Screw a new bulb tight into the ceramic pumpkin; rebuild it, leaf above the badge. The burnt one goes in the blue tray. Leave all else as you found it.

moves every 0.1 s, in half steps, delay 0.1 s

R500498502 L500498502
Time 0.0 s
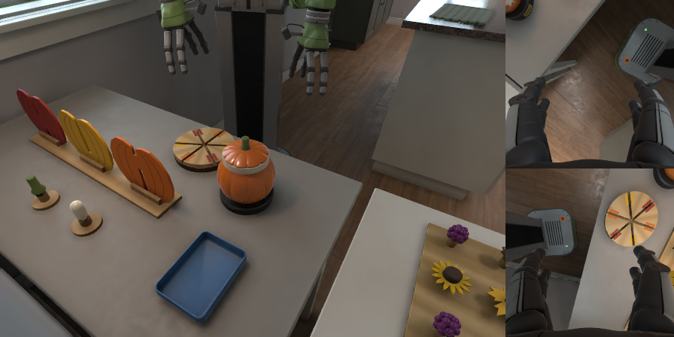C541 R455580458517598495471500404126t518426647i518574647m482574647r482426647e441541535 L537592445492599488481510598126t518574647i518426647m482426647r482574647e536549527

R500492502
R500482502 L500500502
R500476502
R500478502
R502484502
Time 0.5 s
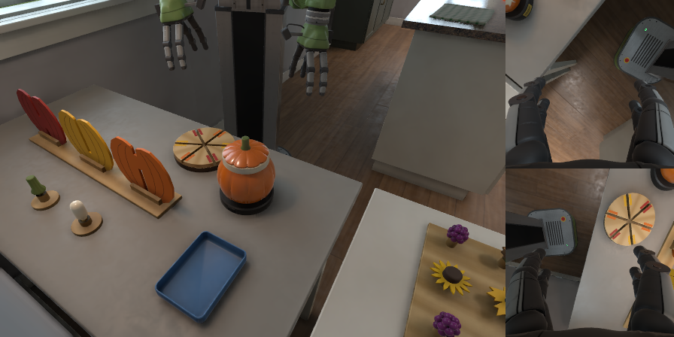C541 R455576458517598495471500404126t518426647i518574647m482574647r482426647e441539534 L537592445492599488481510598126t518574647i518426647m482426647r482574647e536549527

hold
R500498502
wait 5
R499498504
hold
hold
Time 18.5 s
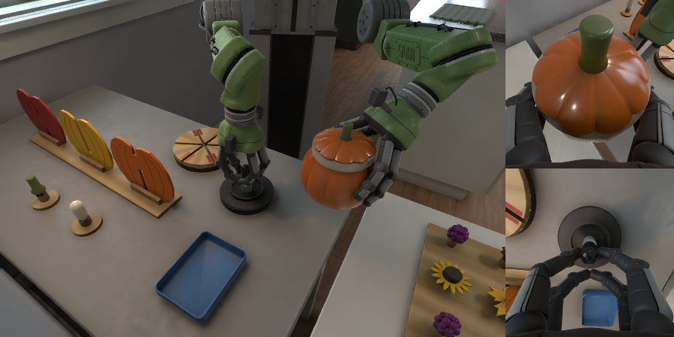C541 R494613371500600500596500474019t518483646i518518646m482506642r482494642e482552447 L539590349435572477467500594123t519570647i518431646m482433647r482567647e578552440

R518496504498390499500 Li502545502m502540502r502458502
R517496507500390500500 Li502546502m502540502r502458502
R516496509500390500500 Li502546503m502540503r502458502
R513496512501392498500 Li502546502m502540502r502458502
R512496514500392500500 Li502546502m502540502r502458502
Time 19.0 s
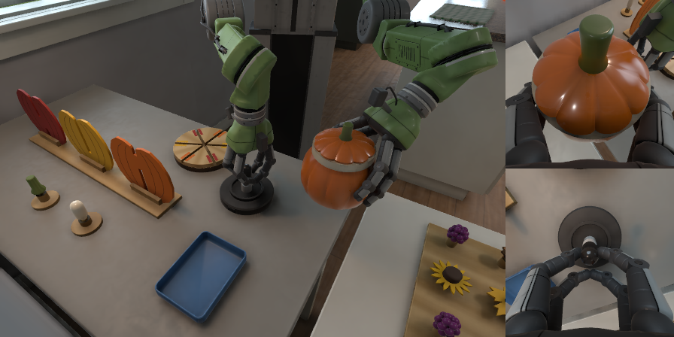C541 R498613372500600500573500569019t518483646i518518646m482506641r482494641e482550448 L539590349435572477467500594123t519570647i518431646m482433647r482567647e578552440

R509496518500390500500 Li502546502m502540502r502458502
R505496518500390500500 Li502546502m502540502r502458502
R502496520500390500500 Li502546503m502540503r502458502
R498496518500390500500 Li502546502m502540502r502458502
R494496519500390500500 Li502546502m502540502r502458502
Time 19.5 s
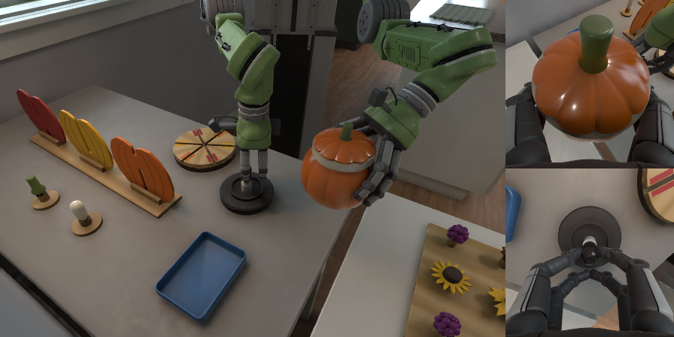C541 R499613376500600500479500598019t518483646i518518646m482506641r482494641e482548452 L539590349435572477467500594123t519570647i518431646m482433647r482567647e578552440

R492496518500390500500 Li502546503m502540503r502458502
R489496515500390500500 Li502546502m502540502r502458502
R486496512500390500500 Li502546502m502540502r502458502
R484496510500390500500 Li502546502m502540502r502458502
R483496507500390500500 Li502546502m502540502r502458502
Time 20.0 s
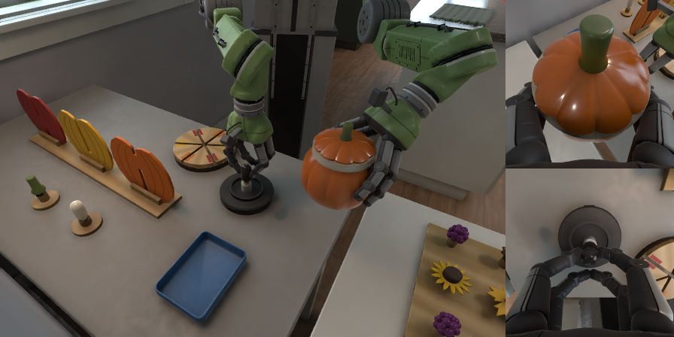C541 R497613379500600500406500533019t518483646i518518646m482506641r482494641e481546455 L539590349435572477467500594123t519570647i518431646m482433647r482567647e578552440

R482496503498390499500 Li502546503m502540503r502458502
R484496499498394499500 Li502546502m502540502r502458502
R488496498497414501500 Li502546502m502540502r502458502
R490496499499436502500 Li502546502m502540502r502458502
R494496500500464500500 Li502546502m502540502r502458502
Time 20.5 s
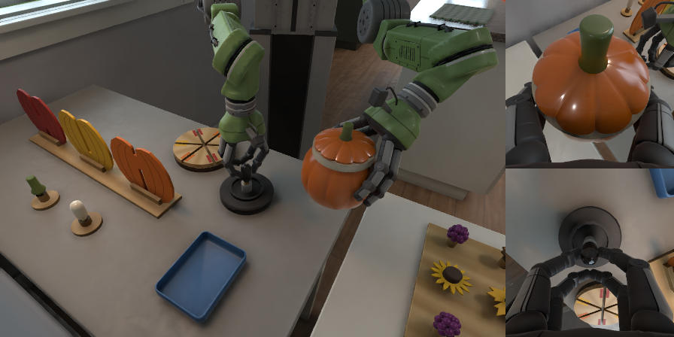C541 R493613379500600500415500447019t518483646i518518646m482506641r482494641e481543455 L539590349435572477467500594123t519570647i518431646m482433647r482567647e578552440

Li502546503m502540503r502458502
Li502546502m502540502r502458502
Li502546502m502540502r502458502
R499498504 Li502546502m502540502r502458502
Li502546502m502540502r502458502
Lt498478505i502546503m502540503r502458502
Li502546502m502539502r502457502
Rt501515494i499478491m500490496r500510496 Li502546502m502539502r502457502
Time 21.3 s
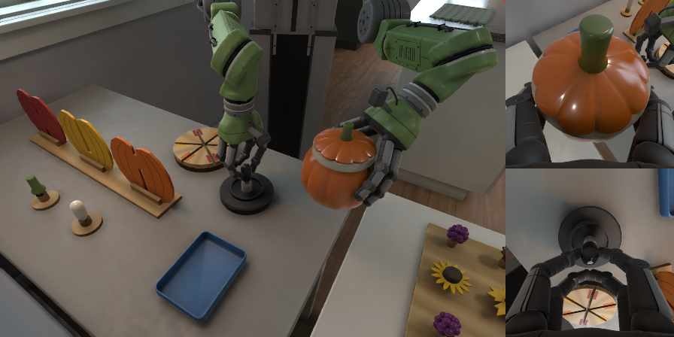C541 R492613379500600500421500438019t518483646i518518646m482506641r482494641e481543455 L540590349435572477467500594123t519569647i518431646m482433647r482567647e578552440

Rt500507498i500491497m500496498r500504498 Li502547502m502540502r502457502
R499496502500504500500t500499500i500501500m500501500r500499500 Li502547502m502540502r502457502
R501498503500510500500m500502500r500498500 Lt498479504i502547502m502540502r502457502
R501498504500516500500t500499500i500502500m500502500r500498500 Li502547502m502540502r502457502
R505498506500534500500t500498500i500502500m500502500r500498500 Li502547502m502540502r502457502
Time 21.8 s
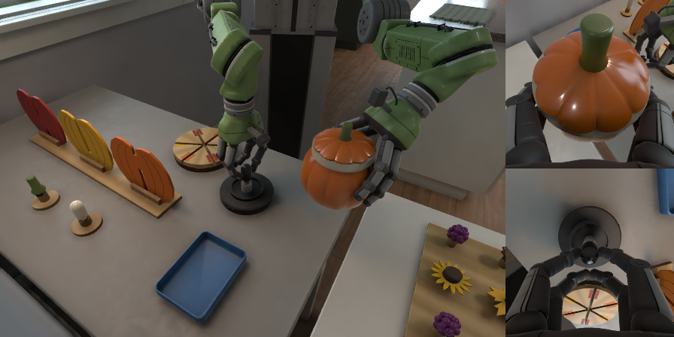C541 R493613379500600500418500442023t518481647i518520646m482508642r482492642e481543455 L539590349435572477467500594122t518569647i518431646m482433647r482567647e578552440

R506498506500554500500t500496500i500504500m500505501r500495501 Li502547502m502540502r502457502
R511498506498578499500t500496500i500504500m500510503r500490503 Li502547502m502540502r502457502
R515500505500598500500i500502500m500511503r500489503 Li502547502m502540502r502457502
R516498501500608500500m500510503r500490503 Li502547502m502540502r502457502
R517498499500612500500m500507502 Li502547502m502540502r502457502
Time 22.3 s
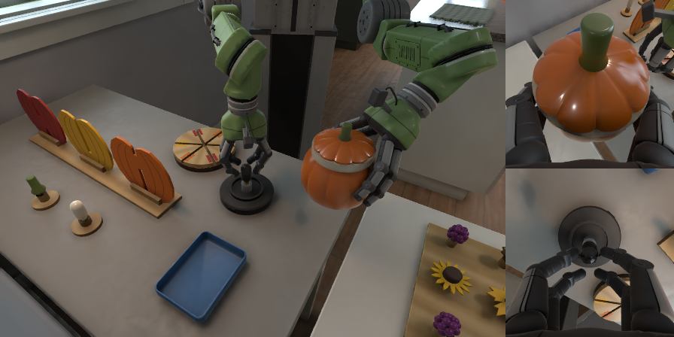C541 R495613380500600500400500505031t518476647i518524646m482518645r482482645e481546455 L539590349435572477467500594122t518569647i518431646m482433647r482567647e578552440

R516498497500612500500r500496501 Li502547502m502540502r502457502
R513498492500610500500 Li502547502m502540502r502457502
R511500491500610500500 Li502547502m502540502r502457502
R508498488500612500500 Li502547502m502540502r502457502
R505498485500612500500 Li502547502m502540502r502457502
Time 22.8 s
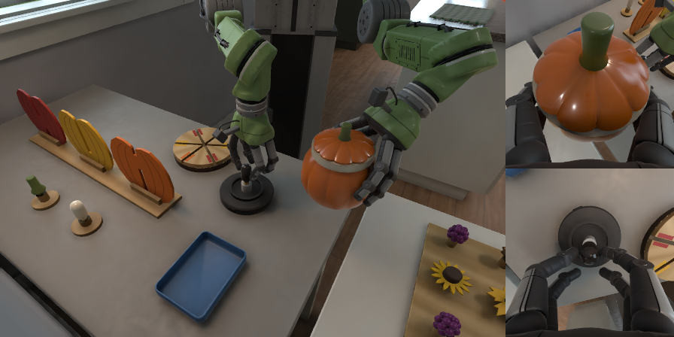C541 R499613377500600500454500589031t518476647i518524646m482523646r482477646e482549452 L540590349435572477467500594122t518569647i518431646m482433647r482567647e578552440

R502498486500612500500 Li502547502m502540502r502457502
R498498487500610500500 Li502547502m502540502r502457502
R494498486500610500500m500501500 Li502547502m502540502r502457502
R492498487500610500500 Li502547502m502540502r502457502
R490498491500610500500 Li502547502m502540502r502457502
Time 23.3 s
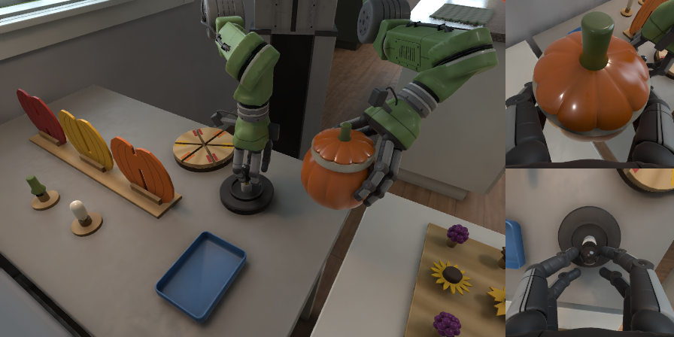C541 R499612373500600500553500585031t518476647i518524646m482523646r482477646e482551448 L540590349435572477467500594122t518569647i518431646m482433647r482567647e578552440

R488500492500612500500 Li502547502m502540502r502457502
R485500495500612500500 Lt498480504i502547502m502540502r502457502
R482498498500612500500 Li502547502m502540502r502457502
R482498503500612500500 Li502547502m502540502r502457502
R484498505500610500500 Li502547502m502539502r502457502
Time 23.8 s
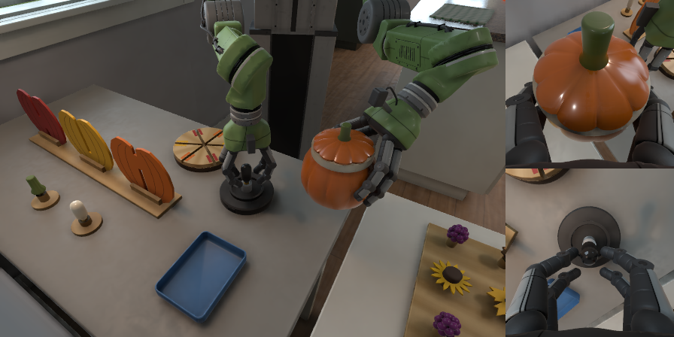C541 R495613371500600500600500498031t518476647i518524646m482524646r482477646e482554447 L540590349435572477467500594122t518569647i518431646m482433647r482567647e578552440

R485498508500608500500 Li502547502m502539502r502457502
R487500508500592500500 Li502547502m502539502r502457502
R491500508500570500500 Li502547502m502539502r502457502
R496498507500540500500 Li502547502m502539502r502457502
Li502547502m502539502r502457502
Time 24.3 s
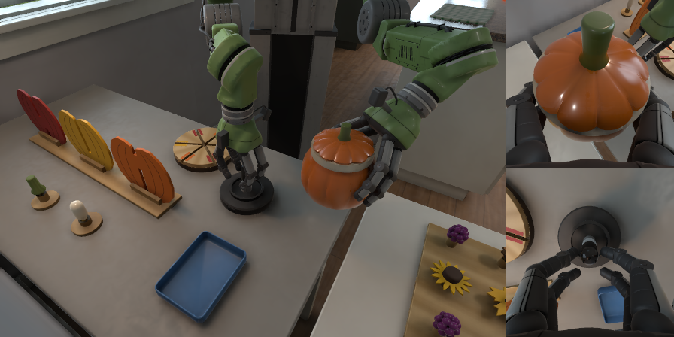C541 R492613372500600500566499425031t518476647i518524646m482524646r482477646e481555449 L539590349435572477467500594122t518569647i518431646m482433647r482567647e578552440

R499498502500502500500 Li502547502m502539502r502457502
Li502547502m502539502r502457502
Li502547502m502539502r502457502
Li502548502m502539502r502457502
Rt500505499i500496500m500496500r500503500 Li502548502m502539502r502457502
R499500502500498500500t500511499i500490500m500491500r500509500 Li502548502m502539502r502457502
R501500503500496500500t500502500i500498500m500498500r500501500 Li502547502m502539502r502457502
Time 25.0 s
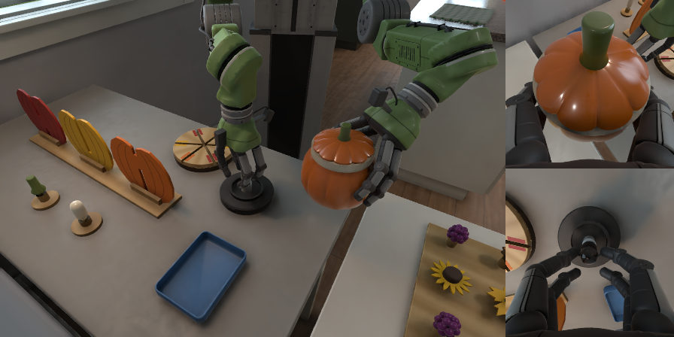C541 R492613372500600500564500424027t518479646i518522646m482522646r482479646e481555449 L539590349435572477467500594122t518569647i518431647m482433647r482567647e578552440

R501498503500494500500t500505498i500492497m500492497r500508497 Lt499480504i502547502m502539502r502456502
R501498503500492500500t500512495i500484493m500485494r500515494 Li502547502m502539502r502456502
R502498501500488500500t500518492i500476489m500477490r500522490 Li502547502m502539502r502456502
R503498499500476500500t500516493m500483492 Li502547502m502539502r502456502
R505498497500456500500t500519493i500475490m500488495r500512495 Li502547502m502539502r502456502
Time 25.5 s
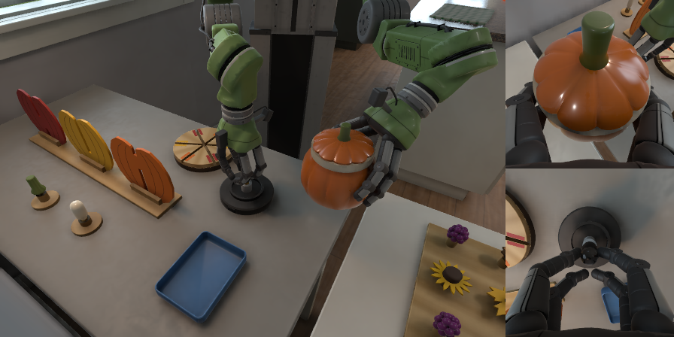C541 R492613372500600500571500430019t518482646i518518645m482506641r482494641e481555448 L539590349435572477467500594122t518569647i518431647m482433647r482568647e578552440

R508496496498434499500 Li502547502m502539502r502456502
R512496495498412499500e502486492 Li502548502m502539502r502456502e501502498
R516498497500398500500t500518492m500488494 Li502548502m502539502r502456502
R517498499500392500500 Li502547502m502539502r502456502
R518498504500390500500 Li502547502m502539502r502456502
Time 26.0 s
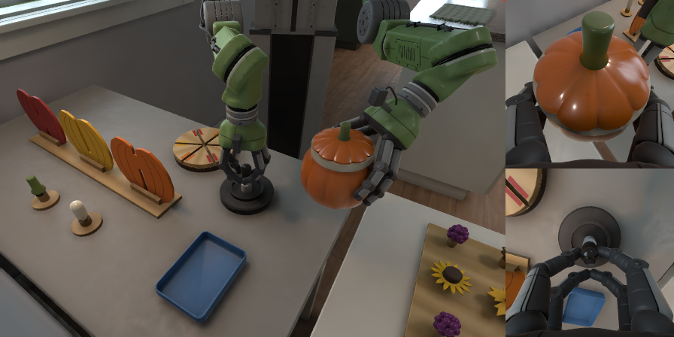C541 R495613371500600500600500496019t518483646i518518646m482506642r482495642e482552447 L539590349435572477467500594122t518569647i518431647m482433647r482568647e578552440

R517498507498388499500 Li502547502m502539502r502456502
R515498511498390499500 Li502547502m502539502r502456502
R512498514500390500500 Li502547502m502539502r502456502
R512498516500390500500 Li502547502m502539502r502456502
R509498518500390500500 Li502548502m502539502r502456502
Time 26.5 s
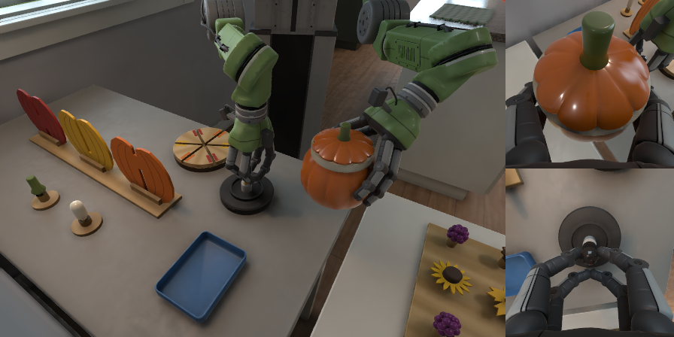C541 R499612373500600500554500584019t518483646i518518646m482506642r482495642e482551449 L539590349435572477467500594122t518569647i518431647m482433647r482568647e578552440

R505498518500390500500 Li502548502m502539502r502456502
R500498519501390498500 Li502548502m502539502r502456502
R498498520501390498500 Li502547502m502539502r502456502
R494498519500390500500 Li502547502m502539502r502456502
R491498516500390500500 Li502547502m502539502r502456502
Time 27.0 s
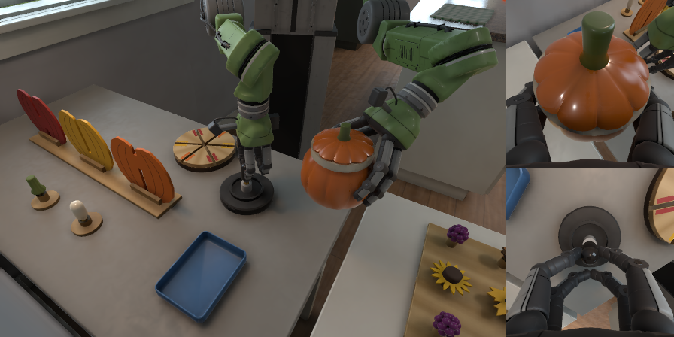C541 R499612377500600500456500590019t518483646i518518646m482506642r482495642e482549453 L539590349435572477467500594122t518569647i518431647m482433647r482568647e578552440

R489498515500390500500 Li502548502m502539502r502456502
R486498512500390500500 Li502548502m502539502r502456502
R484498510500390500500 Li502548502m502539502r502456502
R484498505498390499500 Li502548502m502539502r502456502
R483498501498390499500 Lt498481504i502548502m502539502r502456502
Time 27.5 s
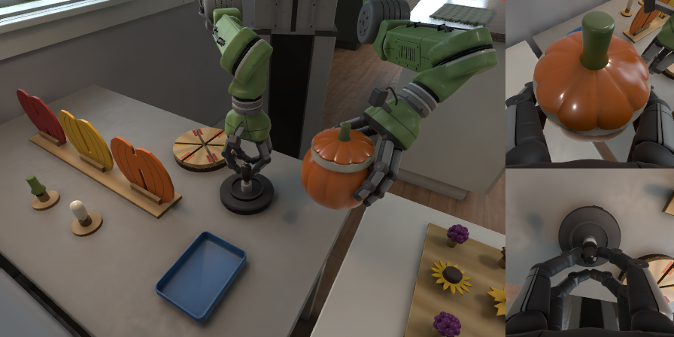C541 R496612379500600500400500509019t518483646i518518646m482506642r482495642e481546455 L540590349435572477467500594122t518570647i518431647m482433647r482568647e578552440

R484498499500398500500 Li502548502m502539502r502456502
R488498498500418500500 Li502547502m502539502r502456502
R492498499500444500500 Li502547502m502539502r502456502
R496498501500474500500 Li502547502m502539502r502456502
Rt500514494i500480492m500493497r500506497 Li502547502m502538502r502456502
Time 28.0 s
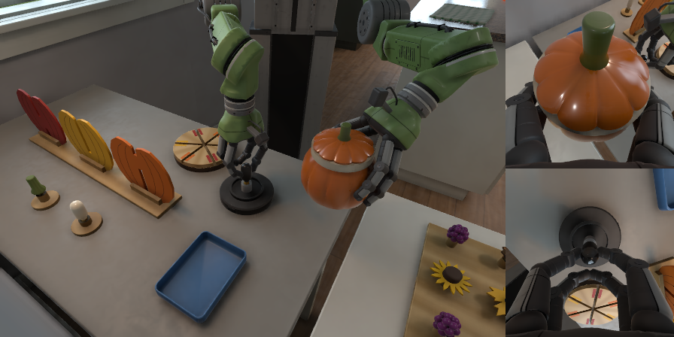C541 R493612379500600500420500440019t518483646i518518646m482506642r482495642e481544455 L540590349435572477467500594122t518570647i518431647m482433647r482568647e578552440

Rt500508497i500488496m500501501r500499501 Li502547502m502538502r502456502
Rr500498501 Li502547502m502539502r502455502
Li502547502m502538502r502455502
Ri501488496 Li502547502m502538502r502455502
Li502547502m502538502r502455502
R499498504 Li502547502m502538502r502455502
Lt499481504i502548502m502538502r502455502
Ri501487495m500499499r500502499 Li502548502m502538502r502455502
Rt500511496i501484494m500496498r500505498 Li502547502m502538502r502455502
Ri501485495 Li502547502m502538502r502455502
Rt500504498i500494498m500499499r500501499 Li502547502m502538502r502455502
R501498504500502500500t500499500i500501500m500501500r500498500 Li502547502m502538502r502455502
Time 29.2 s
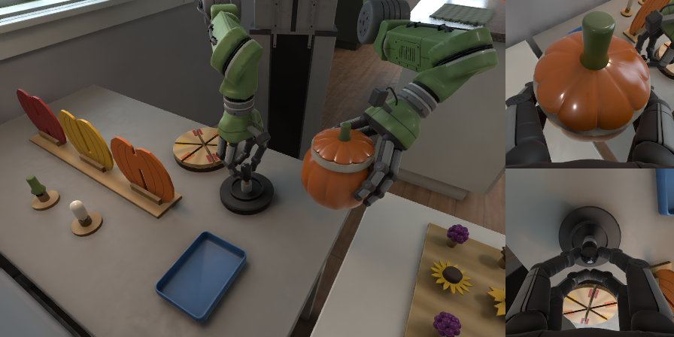C541 R492612379500600500420500440020t519482646i518518646m482507643r482493642e481544455 L540590349435572477467500594122t518570647i518431647m482433647r482568647e578552440

R501498504500510500500t500499500i500501500m500502501r500497501 Li502547502m502538502r502455502
R501498504500516500500t500498500i500502500m500503501r500497501e500490500 Li502547502m502538502r502455502e501502498
R505498506500534500500t500498500i500502500m500503501r500497501 Li502547502m502538502r502455502
R509498505500554500500t500496500i500504500m500506501r500494501 Li502547502m502538502r502455502
R511498504498578499500m500510502r500490502 Li502547502m502538502r502455502
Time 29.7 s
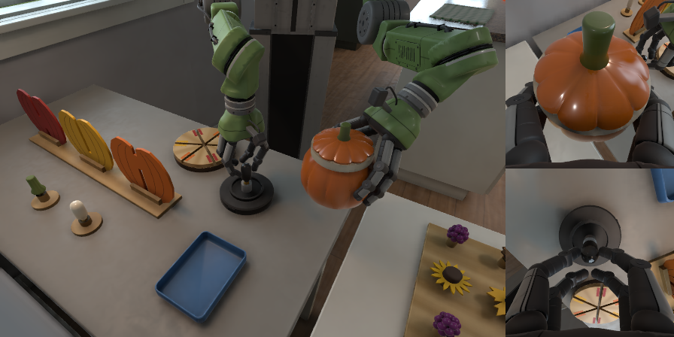C541 R493612380500600501407500462027t519479647i518522647m482511644r482489643e481544455 L539590349435572477467500594122t519570647i518431647m482433647r482568647e578552440

R513498504498598499500i500502500m500511502r500490502 Li502547502m502538502r502455502
R516498503500610500500m500509502r500492502 Li502547502m502538502r502455502
R517498499500612500500r500495502 Li502547502m502538502r502455502
R516498495500612500500m500503501r500497501 Li502547502m502538502r502455502
R513500492500612500500r500498501 Li502547502m502538502r502455502
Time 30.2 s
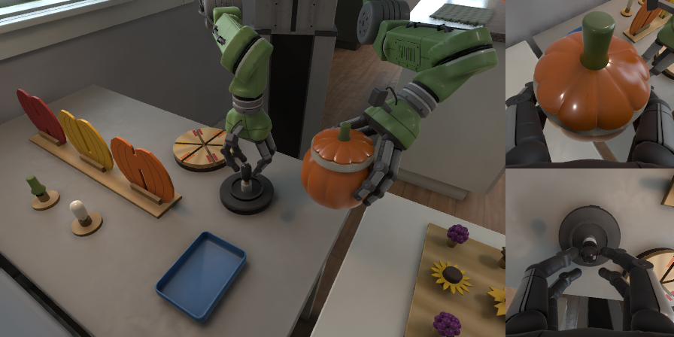C541 R498612379500600500417500556031t519477647i518524647m482522646r482478646e481547455 L539590349435572477467500594122t519570647i518431647m482433647r482568647e578552440

R509500490500612500500 Li502547502m502538502r502455502
R508498488500614500500m500501500 Li502547502m502538502r502455502
R506498487500612500500 Li502547502m502538502r502455502
R502498486500612500500 Li502548502m502538502r502455502
R497498484500612500500 Li502548502m502538502r502455502
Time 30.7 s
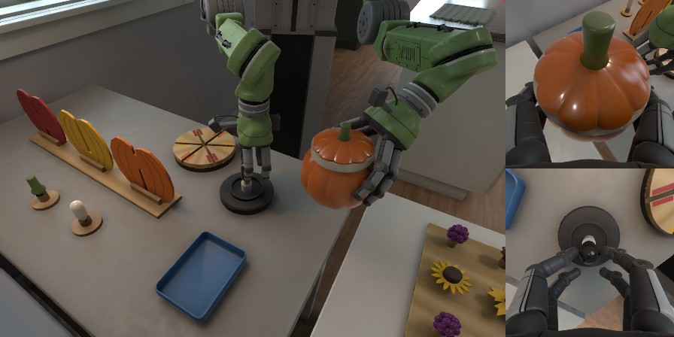C541 R500612375500600500507500600031t519477647i518524647m482523646r482477647e482550450 L540590349435572477467500594122t519570647i518431647m482433647r482568647e578552440

R494498486500612500500 Li502548502m502538502r502455502
R491498489500612500500 Li502547502m502538502r502455502
R488498490500612500500 Li502547502m502538502r502455502
R486498491500612500500 Li502547502m502538502r502455502
R485500495500612500500 Li502547502m502538502r502455502
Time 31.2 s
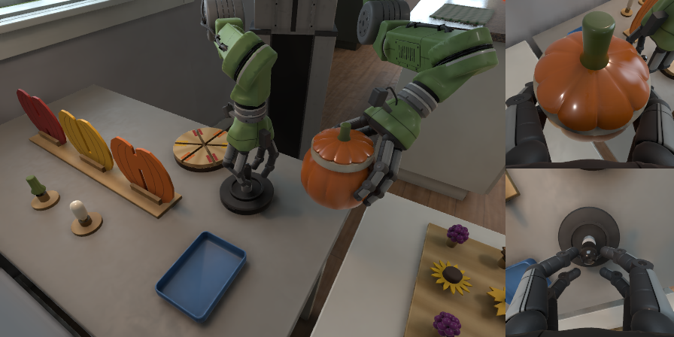C541 R498612372500600500585500553031t519477647i518524647m482523646r482477647e482551448 L540590349435572477467500594122t519570647i518431647m482433647r482568647e578552440

R484500499500612500500 Li502548502m502538502r502455502
R482498503500610500500 Li502548502m502538502r502455502
R483498507500610500500 Li502547502m502538502r502454502
R484498510500610500500 Li502547502m502538502r502454502
R487498508499594502500 Li502548502m502538502r502454502
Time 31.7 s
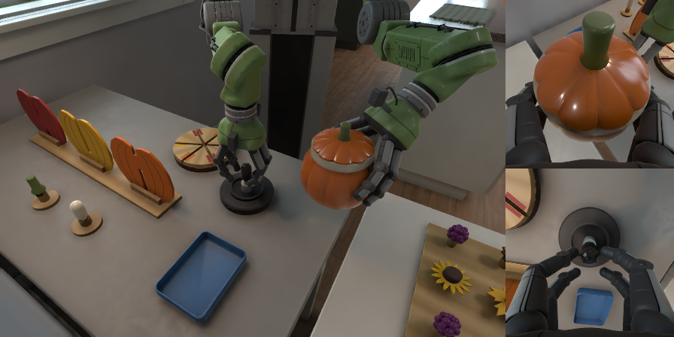C541 R493612372501600500583500445031t519477647i518524647m482523646r482477647e481554448 L540590349435572477467500594122t519570647i518431647m482433647r482568647e578552440

R491498508499570502500 Li502548502m502538502r502454502
R496500507500540500500 Li502548502m502538502r502454502
R499500504 Li502547502m502538502r502454502
R499498502500502500500 Li502547502m502538503r502454502
Li502547502m502538503r502454502
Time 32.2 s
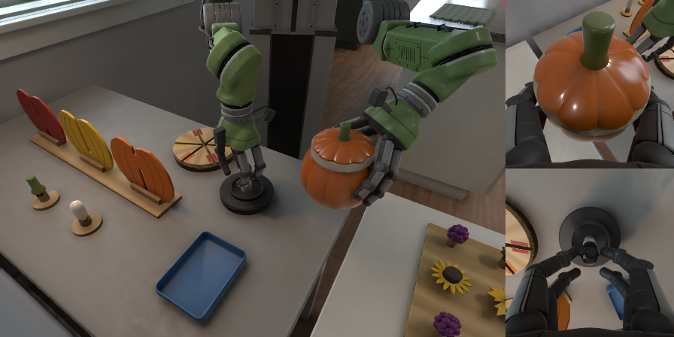C541 R491612372500600500560500420031t519477647i518524647m482523646r482477647e481555449 L540590349435572477467500594122t519570647i518431647m482433647r482568647e578552440

Rt500502500i500498500m500499500r500502500 Li502548502m502538502r502454502
Rt500507500i500492500m500493500r500508500 Li502548502m502538502r502454502
R501500503500496500500t500509500i500491500m500491500r500508500 Li502548502m502538503r502454502
Rt500505499i500493498m500493499r500507498 Li502548502m502538503r502454502
R499498502500494500500t500510496i500484494m500486495r500514494 Li502548502m502538503r502454502
R500498500500490500500t500516492i500475488m500479490r500522489 Li502547502m502538503r502454502
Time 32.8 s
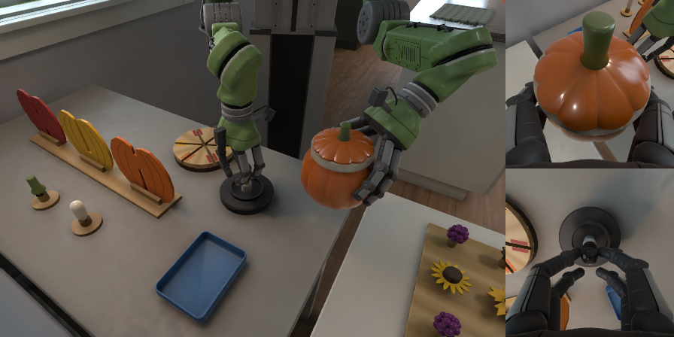C541 R492612372500600500562500421021t519482647i518519647m482515646r482485646e481555449 L539590349435572477467500594122t519570647i518432647m482433647r482568647e578552440

R502498501500484500500t500517492i500474488m500481490r500520490 Li502547502m502538503r502454502
R504498499498466499500t500519492i500472487m500486493r500514493 Li502548502m502538503r502454502
R506498495498446499500i500473488r500513494 Li502548502m502538503r502454502
R510496495500422500500 Li502548502m502538503r502454502
R514496496500402500500 Li502548502m502538503r502454502
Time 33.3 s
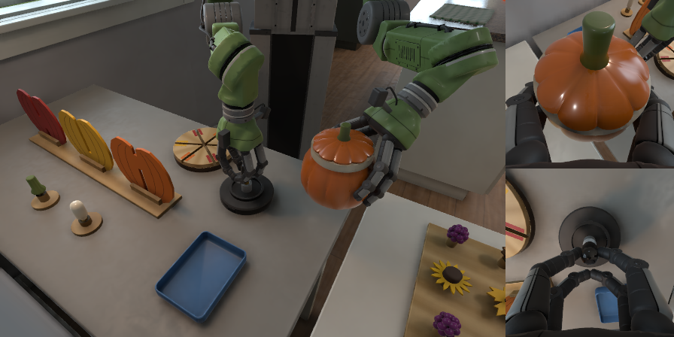C541 R493612371500600500584500446019t519483646i518518646m482506642r482495642e482554448 L539590349435572477467500594122t519570647i518432647m482433647r482568647e578552440

R517498499500392500500 Li502548502m502538503r502454502
R516498501500388500500 Li502548502m502538503r502454502
R517496505500388500500 Li502548502m502538503r502454502
R516496509501388498500 Li502548502m502538503r502454502
R515498511501388498500 Li502548502m502538503r502454502
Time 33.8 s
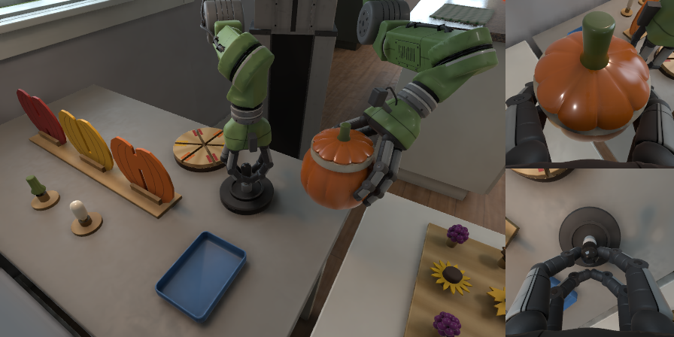C541 R497612371500600500590500543019t519483646i518517646m482506642r482495642e482552447 L539590349435572477467500594122t519570647i518432647m482434647r482568647e578552440

R512498514500390500500 Li502548502m502538503r502454502
R509496518500390500500 Li502548502m502538503r502454502
R507496519500388500500 Li502548502m502538503r502454502
R504498520500388500500 Li502548502m502538503r502454502
R500498521500390500500 Li502548502m502538503r502454502
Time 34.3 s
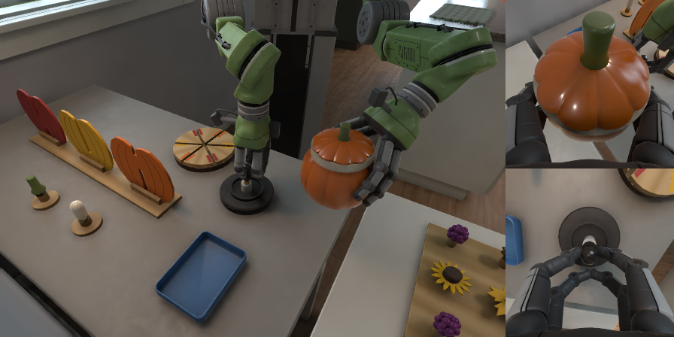C541 R499612375500600500509500600019t519483646i518517646m482506642r482495642e482551451 L539590349435572477467500594122t519570647i518432647m482434647r482568647e578552440

R496496520501390498500 Li502548502m502537503r502454502
R494498519501388498500 Li502548502m502537503r502454502
R491498516500388500500 Li502548502m502537503r502454502
R487498515500390500500 Li502548502m502537503r502454502
R486498512500388500500 Li502548502m502537503r502454502
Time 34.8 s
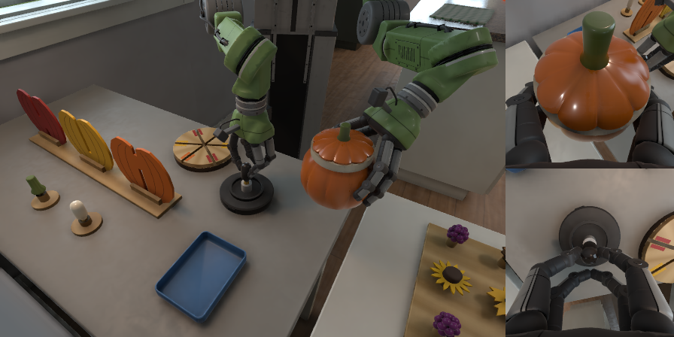C541 R498612379500600500419500559019t519483646i518518646m482506642r482495642e481548454 L539590349435572477467500594122t519570647i518432647m482433647r482568647e578552440

R484498510500388500500 Li502548502m502537503r502453502
R484498505500390500500 Li502548502m502537503r502453502
R483498501500390500500 Li502548502m502537503r502453502
R485498500500406500500 Li502547502m502537503r502453502
R490498499500430500500 Li502547502m502537503r502453502
